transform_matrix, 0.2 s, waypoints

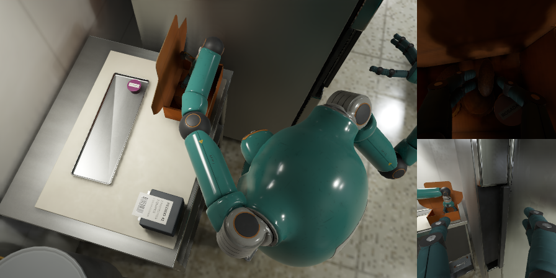R 8 -502 288, 100 0 -7, 0 -100 0, 126, tips 0 -75 146, 12 74 147, -12 74 147. L 531 -137 49, 30 20 -93, 22 -97 -14, 37, tips 0 27 145, 12 -27 147, -12 -26 146. Base. Camera 28 383 1186, 24 -31 -92, -78 -63 1
right matrix: 0.072 -0.003 0.997 0.008 0.003 -1.000 -0.004 -0.502 0.997 0.004 -0.072 0.288; gripper: 0.126; thumb: 0.000 -0.075 0.146; index: 0.012 0.074 0.147; middle: -0.012 0.074 0.147
left matrix: 0.927 0.218 0.305 0.531 0.160 -0.966 0.203 -0.137 0.339 -0.140 -0.930 0.049; gripper: 0.037; thumb: 0.000 0.027 0.145; index: 0.012 -0.027 0.147; middle: -0.012 -0.026 0.146
base: 0.000 0.000 0.000

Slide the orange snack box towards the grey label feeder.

right matrix: 0.072 -0.003 0.997 0.007 0.004 -1.000 -0.004 -0.502 0.997 0.004 -0.072 0.288
left matrix: 0.929 0.209 0.307 0.526 0.152 -0.968 0.201 -0.137 0.339 -0.140 -0.930 0.081; middle: -0.012 -0.027 0.146
